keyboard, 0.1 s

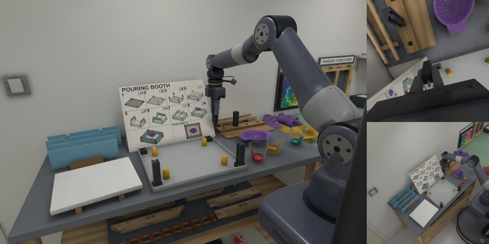R 138 308 994, 0 100 0, 34 0 -94, 22. Base. Camera 443, -1 34 94, 100 4 0

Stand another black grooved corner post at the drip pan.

> a9 f1 s11 x21
